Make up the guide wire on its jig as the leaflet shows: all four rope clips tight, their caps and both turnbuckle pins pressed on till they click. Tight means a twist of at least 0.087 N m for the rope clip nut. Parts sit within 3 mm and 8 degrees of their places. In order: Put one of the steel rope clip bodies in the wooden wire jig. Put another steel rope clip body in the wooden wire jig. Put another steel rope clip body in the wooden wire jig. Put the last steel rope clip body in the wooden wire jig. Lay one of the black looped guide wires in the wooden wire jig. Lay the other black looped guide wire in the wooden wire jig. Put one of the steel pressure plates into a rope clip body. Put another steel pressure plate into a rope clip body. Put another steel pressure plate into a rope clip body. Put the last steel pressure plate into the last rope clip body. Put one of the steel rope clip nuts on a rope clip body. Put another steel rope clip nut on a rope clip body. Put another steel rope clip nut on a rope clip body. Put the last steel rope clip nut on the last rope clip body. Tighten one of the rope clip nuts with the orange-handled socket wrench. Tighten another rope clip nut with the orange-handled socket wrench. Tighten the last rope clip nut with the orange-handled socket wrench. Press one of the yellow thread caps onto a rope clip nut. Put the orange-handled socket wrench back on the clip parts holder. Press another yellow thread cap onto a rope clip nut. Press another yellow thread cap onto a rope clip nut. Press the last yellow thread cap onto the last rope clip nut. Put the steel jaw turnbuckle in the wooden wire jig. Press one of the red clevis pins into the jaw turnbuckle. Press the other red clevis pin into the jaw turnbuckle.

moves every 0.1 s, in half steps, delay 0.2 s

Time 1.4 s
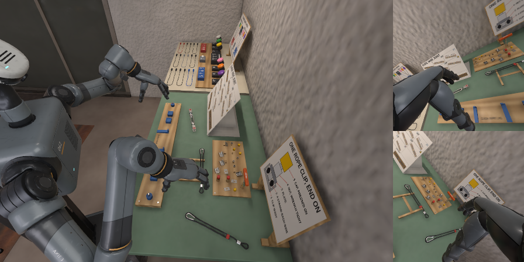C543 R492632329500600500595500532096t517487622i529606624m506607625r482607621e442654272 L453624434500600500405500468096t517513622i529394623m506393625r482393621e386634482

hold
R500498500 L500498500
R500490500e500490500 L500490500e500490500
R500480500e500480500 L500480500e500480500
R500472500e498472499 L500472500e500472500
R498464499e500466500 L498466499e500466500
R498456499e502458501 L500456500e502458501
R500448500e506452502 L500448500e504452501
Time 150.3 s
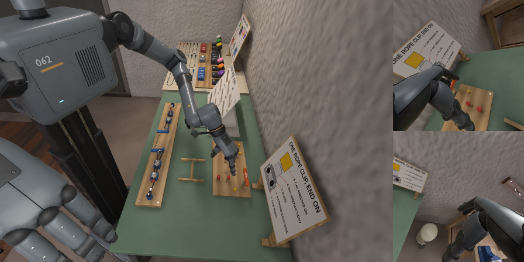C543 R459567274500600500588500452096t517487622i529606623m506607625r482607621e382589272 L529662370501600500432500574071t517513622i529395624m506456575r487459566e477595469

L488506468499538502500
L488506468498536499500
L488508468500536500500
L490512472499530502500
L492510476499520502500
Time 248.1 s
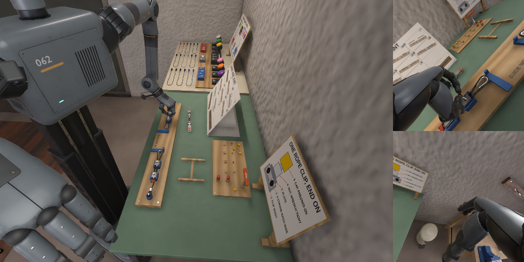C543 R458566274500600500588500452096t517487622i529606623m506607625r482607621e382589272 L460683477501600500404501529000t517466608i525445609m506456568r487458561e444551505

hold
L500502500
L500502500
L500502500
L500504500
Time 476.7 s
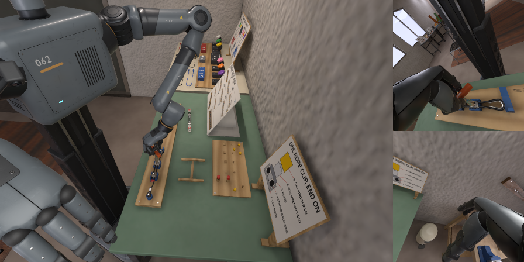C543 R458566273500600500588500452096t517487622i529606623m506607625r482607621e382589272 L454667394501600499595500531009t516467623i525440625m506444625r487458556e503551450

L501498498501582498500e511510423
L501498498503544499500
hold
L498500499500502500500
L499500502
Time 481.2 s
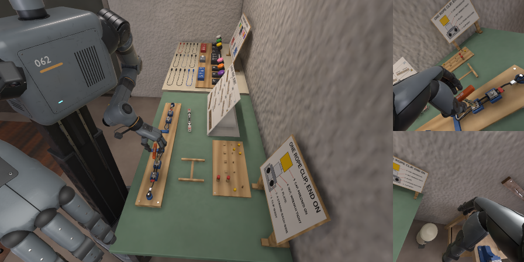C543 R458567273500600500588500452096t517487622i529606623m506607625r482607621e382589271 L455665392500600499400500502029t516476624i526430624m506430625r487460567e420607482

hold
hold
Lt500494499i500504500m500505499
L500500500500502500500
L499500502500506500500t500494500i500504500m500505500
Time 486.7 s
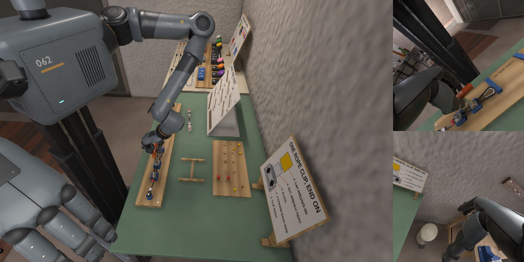C543 R458566274500600500588500452096t517487622i529606623m506607625r482607621e382589271 L454666394500600500599500488014t516468624i525436625m506440624r486457556e504554442

L499454502500478500500i500495500m500493500
L499464502500450500500t501503500i500498500r500501505
L499488502498420499500m500498500r500501505
L499500502498412499500r500501505
L498500499499420502500e464510585
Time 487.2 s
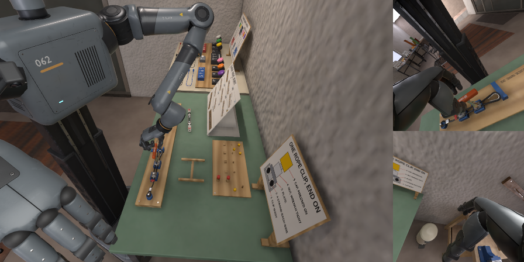C543 R458567273500600500588500452096t517487622i529606623m506607625r482607621e382589271 L454660394500600500599500510029t516476624i526430625m506431624r487458561e503548450

L497500498499426502500
L498500499497432501500
L497500501497438501500
L499502502498440499500
L501502503498440499500
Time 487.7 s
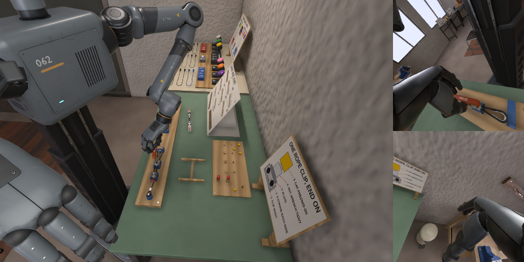C543 R459567273500600500588500452096t517487622i529606623m506607625r482607621e382589271 L454659393500600500563500578029t517476624i526430625m506431624r487459566e488555477

L501502503498440499500
L502502501498440499500
L501502498499434497500
L501502498499426497500
L500502500498416499500
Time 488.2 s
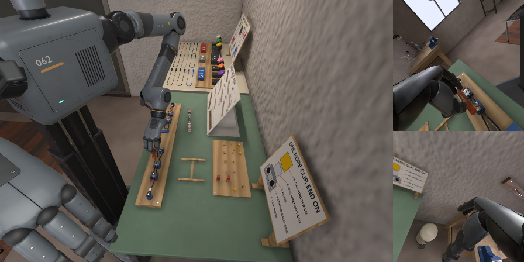C543 R458566274500600500588500452096t517487622i529606623m506607625r482607621e382589271 L454659393499600500518500598029t517476624i526430625m506430624r487459566e473564491

L500502500498408499500e403574522
L503502499499402497500
L503502499499398497500
L503500499501396498500e382602468
L502500501501396498500
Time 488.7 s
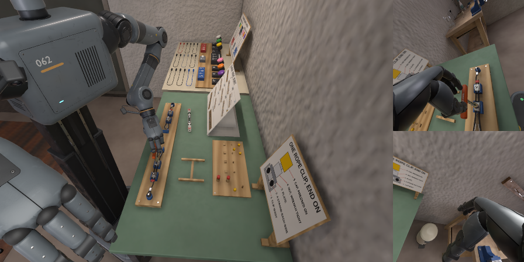C543 R458566274500600500588500452096t517487622i529606623m506607625r482607621e382589271 L454659392499600499436500577029t517476624i526430625m506430624r487459566e443587497

L500504500501404498500
L499526502503434499500e427562443
L499544502503466499500e470534465
L501534503
hold
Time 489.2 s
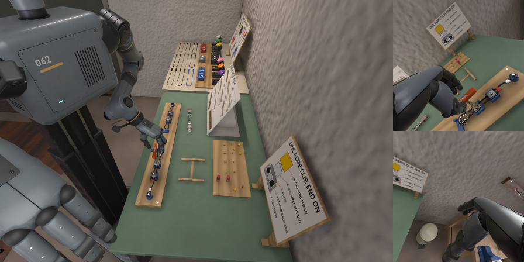C543 R458566273500600500588500452096t517487622i529606623m506607625r482607621e382589271 L455663392500600499401500510029t517476624i526430625m506430624r487459566e421606484

hold
L498500499
Lt500497500i500502500m500502500
Lt500495500i500505500m500504500
L500500500500502500500t500495500m500504500
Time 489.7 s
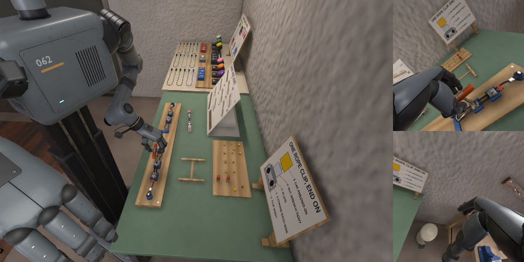C543 R458566274500600500588500452096t517487622i529606623m506607625r482607621e382589271 L455666393500600499400500508029t517476624i526430625m506430624r487459566e421606484

L502500501500506500500t500496500i500505500m500504500
L502500501500510500500t500496500i500505500m500504500
L499500502500516500500t500496500i500505500m500504500
L497500501500524500500t500496500i500505500m500504500
L498500499500532500500t499500500i500501500m500504500
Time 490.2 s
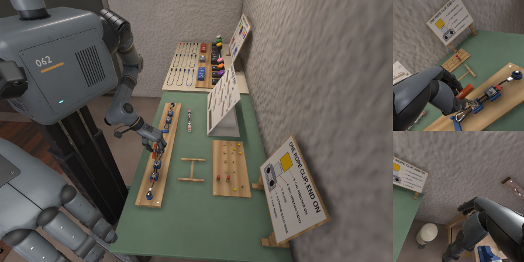C543 R458566274500600500588500452096t517487622i529606623m506607625r482607621e382589271 L455666393500600500401500513016t517469624i525437625m506437624r487459566e423605486

L500500500500538500500t500501500m500504501
L500502500500540500500m500505500
L500504500500544500500m500505500e555462525
L498504499500568500500m500506500
L500502500500592500500t500497500i500502500m500501500
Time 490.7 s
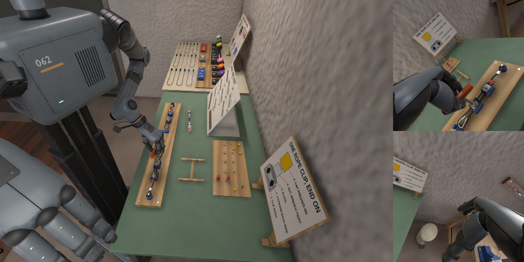C543 R458566273500600500588500452096t517487622i529606623m506607625r482607621e382589271 L455666392500600500409500541013t517470624i525438625m506442625r487459566e430599491

L499502502501604503500t500489497i500505498m500502498r500500499
L501500503501600503500t501482494i499509497m500505496r500500497e611418500
L501500503499574502500t502478492i499511496m500508495
L502498501499546502500t502480493m500509495r500500497
L497498501500532500500m500510495r500500497
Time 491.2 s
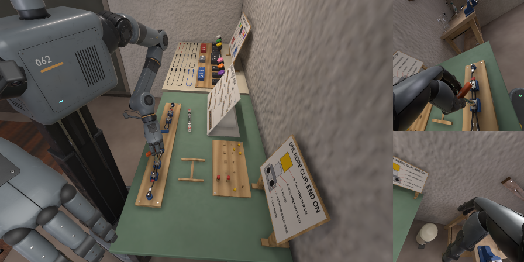C543 R459567274500600500588500452096t517487622i529606623m506607625r482607621e382589271 L454666393501600500472500596010t517468623i525439625m506444625r487459564e459578495

L497498501500530500500
L499500502500530500500r500500497
L502500501500530500500
L502500501502530501500r500499497e529484486
L500498500502528501500
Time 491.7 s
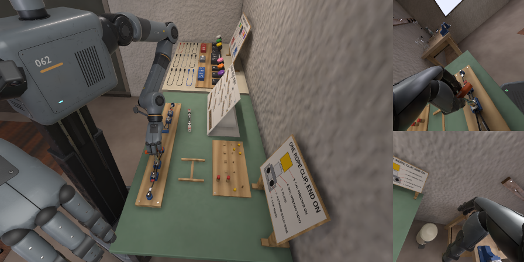C543 R458566274500600500588500452096t517487622i529606623m506607625r482607621e382589271 L453666393501600499503501600009t517467623i525439625m506444624r487459560e469572492

L497498501499524502500
L500498500500524500500r500499498e525486485
L500500500502524501500
L499500502502524501500e526486484
L500498500500526500500
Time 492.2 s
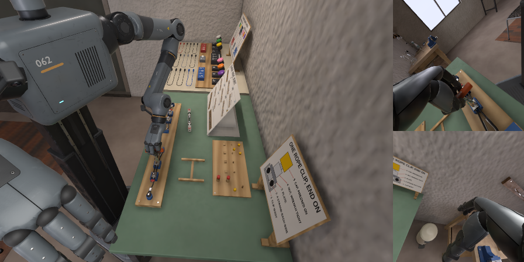C543 R458566273500600500588500452096t517487622i529606623m506607625r482607621e382589271 L454666393500600499528500596009t517467623i525439625m506444624r487458557e476568487

L498498499500538500500
L500500500500550500500e568462439
L502500501502554501500e569458431
L502498501502552501500
L500498500503550499500
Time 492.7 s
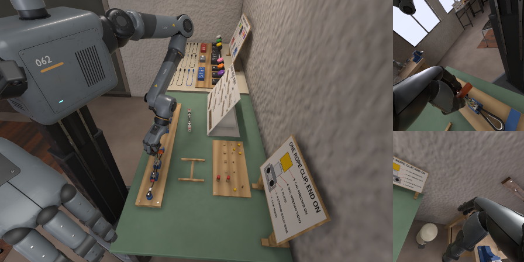C543 R458566274500600500588500452096t517487622i529606623m506607625r482607621e382589271 L454667393500600499559501581009t517467623i525439624m506444624r486458556e489561476

L500498500503548499500e546470425
L499498502502548501500
L499498502502548501500
L500498500503558499500
L500498500501570498500
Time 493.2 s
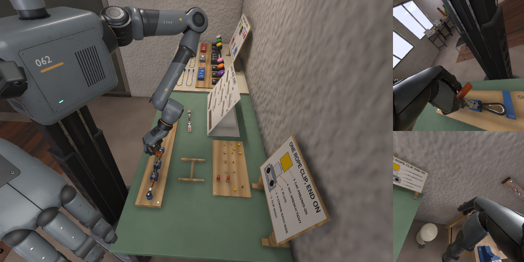C543 R458566273500600500588500452096t517487622i529606623m506607625r482607621e382589271 L454666394500600499587500550009t517467623i525439624m506444624r486458556e499554460

L501498498500586500500t504481493
L501498498502592501500e518512413
L501498498503562499500
L501500498501524498500
L500500500
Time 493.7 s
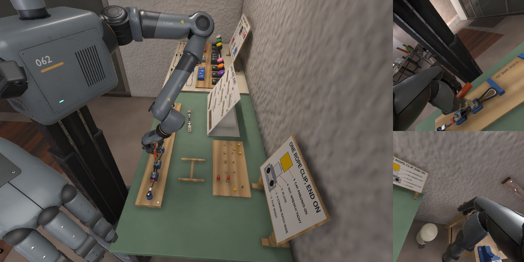C543 R459567274500600500588500452096t517487622i529606623m506607625r482607621e382589271 L454666394500600499597500477009t517467623i525439625m506444624r486458556e504555440

hold
hold
hold
L498500499500488500500t501489497i499506498m500505497
L498500499500476500500t500499500i500501500m500501500
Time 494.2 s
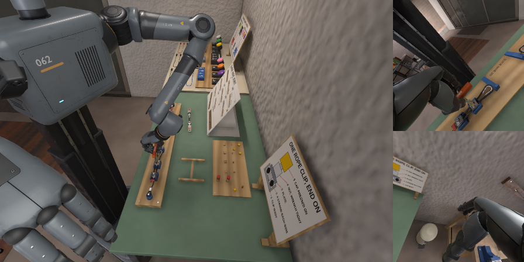C543 R458566274500600500588500452096t517487622i529606623m506607625r482607621e382589271 L454666394500600499596500473009t517467623i525439625m506444624r486458556e504555439

L499498502500476500500t500501500i500499500m500499500
L501498503500484500500t500501500i500498500m500498500
L501498503500490500500t500501500i500498500m500498500
L500494500500490500500t500502500i500497500m500498500
L498474499500486500500t500507500i501492500m500489500r500501503
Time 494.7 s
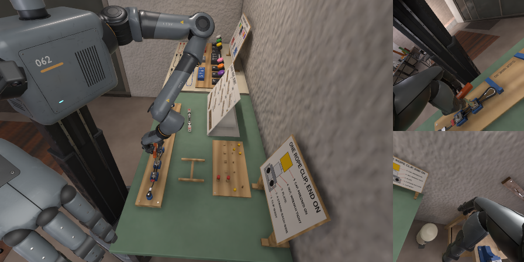C543 R458566274500600500588500452096t517487622i529606623m506607625r482607621e382589271 L454666394500600500599500488013t517470624i525438625m506443625r486458556e504555443

L498454499500476500500i501494500r500501505
L500466500500446500500t500504500r500501505e485466555
L499488502500416500500r500501506e477474569
L499500502500410500500m500499500r500501505e471490575
L497500501497420501500r500501504e458514590
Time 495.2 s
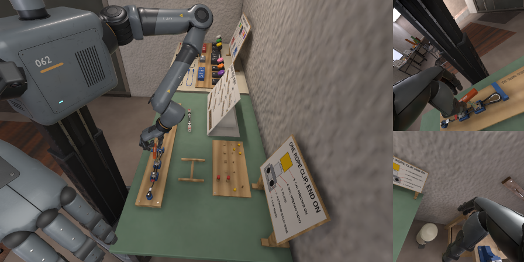C543 R458567273500600500588500452096t517487622i529606623m506607625r482607621e382589271 L454659394501600500598499521029t517476624i526430625m506431625r487459561e501548456

L498500499497426501500
L498500499497430501500r500500501
L497502501497430501500e429546587
L499502502498432499500e431542574
L499502502498436499500
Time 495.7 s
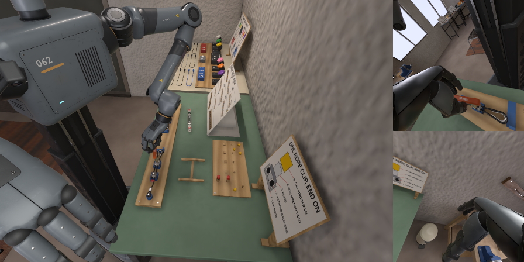C543 R459566273500600500588500452096t517487622i529606623m506607625r482607621e382589271 L454659393500600500560500580029t517476624i526430625m506431625r487460566e487556479

L500502500498438499500
L502502501498440499500
L500502500498432499500e431546538
L500502500498416499500
L501502498499406497500
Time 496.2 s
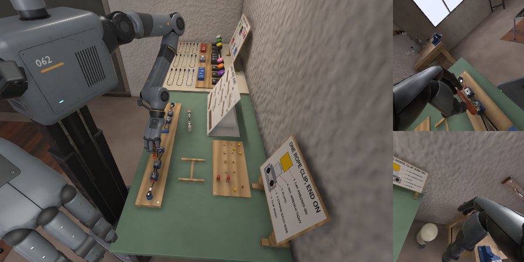C543 R458566274500600500588500452096t517487622i529606623m506607625r482607621e382589271 L454659393499600500505500600029t517476624i526430625m506431625r487460566e469567493

L501502498499400497500e414586512
L503502499499396497500
L503500499499394497500
L502500501501392498500e391612458
L502502501501394498500
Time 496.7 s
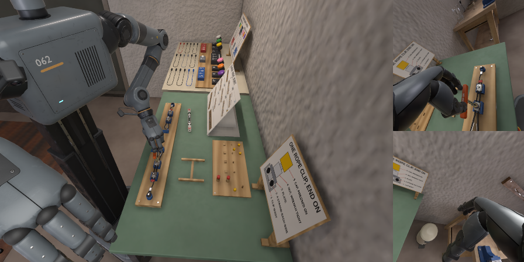C543 R458566274500600500588500452096t517487622i529606623m506607625r482607621e382589271 L454659393499600499425500566029t517476624i526430625m506431625r487460566e445590495

L500512500501412498500
L498534499503446499500
L498542499503476499500
L502526501
hold
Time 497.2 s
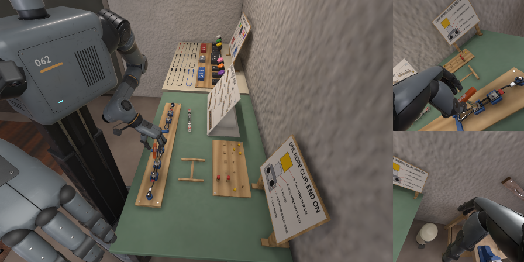C543 R458566273500600500588500452096t517487622i529606623m506607625r482607621e382589271 L455664392500600499400500499029t517476624i526430625m506431625r487460566e425608482

hold
hold
Lt500494500i500505500m500505500
L498500499500502500500
L500500500500506500500i499505500m500505500e514496505
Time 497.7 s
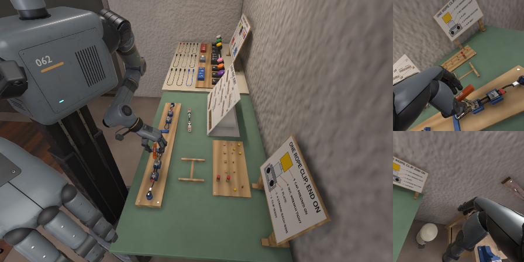C543 R458566274500600500588500452096t517487622i529606623m506607625r482607621e382589271 L455666392500600500400500498029t517476624i526430625m506431625r487460566e425608482

L502500501500510500500t500495500i499506500m500505500
L500500500500518500500t500496500m500505500
L498500499500524500500t500496500i499506500m500505500
L498500499500532500500t500500499i500501500m500506500
L500500500500538500500m500505500
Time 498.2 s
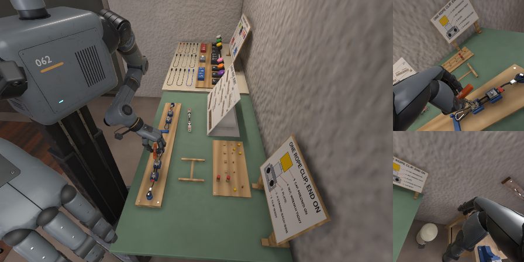C543 R458566274500600500588500452096t517487622i529606623m506607625r482607621e382589271 L455666392500600500400501506014t517469624i525438625m506439625r487460566e428607483

L500502500500540500500m500506499
L500504500499544502500t500491498i499506498m500502498
L499502502501566503500t501483496i499510497m500503497r500500497e575438532
L497502501502590501500t502478493i499513496m500505496
L500502500500602500500m500508496r500500497
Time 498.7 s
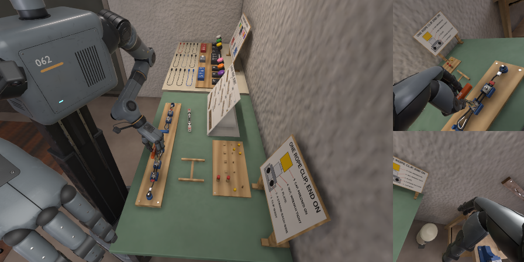C543 R458566274500600500588500452096t517487622i529606623m506607625r482607621e382589271 L454666392500600500411500545011t517469623i525439625m506444624r487460566e443595492

L499502502499600502500r500500497
L501502503501598503500r500500497e593420491
L501500503501596503500r500500497
L501502503502590501500
L502502501500582500500r500499497e578452456
